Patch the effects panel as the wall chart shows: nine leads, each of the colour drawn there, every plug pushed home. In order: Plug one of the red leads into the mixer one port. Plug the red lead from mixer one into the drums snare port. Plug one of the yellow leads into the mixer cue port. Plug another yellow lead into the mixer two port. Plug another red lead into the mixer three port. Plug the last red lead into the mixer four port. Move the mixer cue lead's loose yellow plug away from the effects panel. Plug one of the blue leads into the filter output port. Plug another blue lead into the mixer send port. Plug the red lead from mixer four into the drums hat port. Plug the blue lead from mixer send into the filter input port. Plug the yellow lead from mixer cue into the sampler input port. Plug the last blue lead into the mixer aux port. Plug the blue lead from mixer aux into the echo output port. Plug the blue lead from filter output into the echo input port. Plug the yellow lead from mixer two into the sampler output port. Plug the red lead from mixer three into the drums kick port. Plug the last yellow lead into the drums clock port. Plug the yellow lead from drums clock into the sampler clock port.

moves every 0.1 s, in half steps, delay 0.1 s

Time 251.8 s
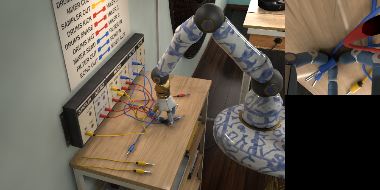C534 R518725528513599504472500596018t500483631i520511627m491506631e551597502

R509476500i494497500
R508474502t500506498m508494495
R505478503t500504499i497499500m505496497
R502488501i496499499m505495497
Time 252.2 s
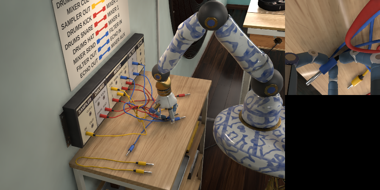C534 R519721529514599504472500596017t500483631i519510631m492506631e554595502

Rt500505498i496498498m506495496
hold
hold
R500502500
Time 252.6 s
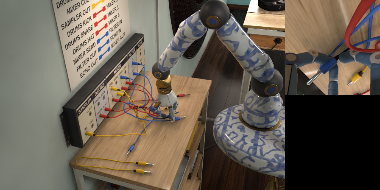C534 R520719529514599504472500596017t500483632i520510631m493506632e555594502

R498508499
R497514498
R496520500
R496522500
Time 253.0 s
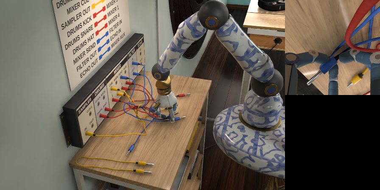C534 R519721528514599504472500596017t500483632i520510631m493506632e554595502

R496520500
R497516498
R498512499t500506497i495498499m507494495
hold
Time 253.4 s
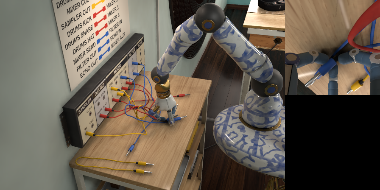C534 R518724528514599504473500596015t500483632i518510629m493506632e551597502

Rt500507496i495497500m508494494
hold
hold
hold
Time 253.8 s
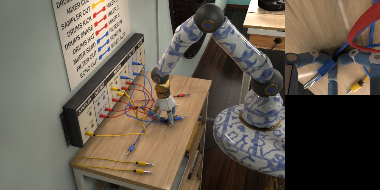C534 R518725528513599504473500596014t500484632i517510628m493505631e551597502

R503504499t500505497i496498500m506496496
Rt500502499i497498502m499500499
R503502499t500499500i498499504m493503501
Rt500499500m492504501
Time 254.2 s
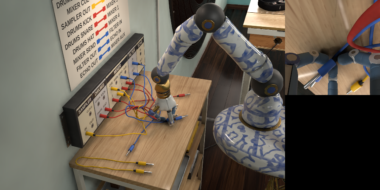C534 R518725528513599504473500596014t500484632i517510629m492505632e551597502

R503500499t500499500i499499504m493503501
Ri500499504m496502500
Rm499500500
Ri501500504m501500500
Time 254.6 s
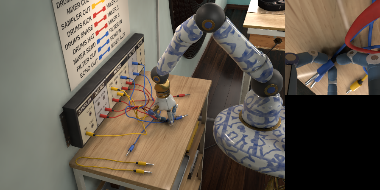C534 R518724528514599504473500596019t500482633i514509631m484509633e551597502

hold
Ri502500504
R505502498i503501504
R505492498501500498500
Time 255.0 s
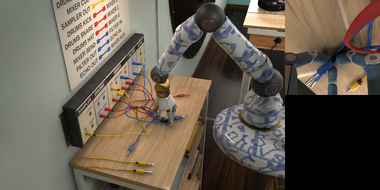C534 R518724528514599504473500596018t500482633i513508632m485509633e551597502

R504474498504498500500
R504448498511498501500i503501502
R505430496512498502500i501500499
R508426491512496502500i499500498
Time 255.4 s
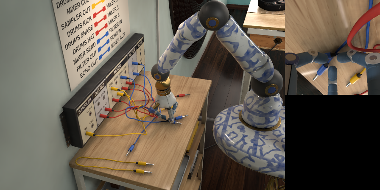C534 R518718528513599507472497596020t500482633i516509635m485509633e556593499

R508436491513496501500i499500498
R509456492511498501500
R507476492i500500499
R504490498503500499500
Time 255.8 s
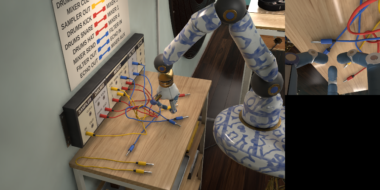C534 R520705527510598516470488595020t500482633i515509633m485509633e566586494

hold
hold
R497506501497508501500
R494514503495520504500
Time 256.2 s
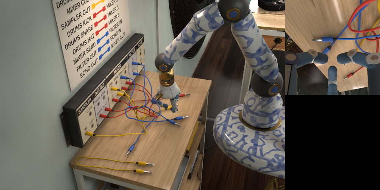C534 R520704526511598517470487594020t500482633i515509633m485509633e568586494

R491524508493538508500
R489532512492554514500
R489536512492568518500
R490538510492576523500
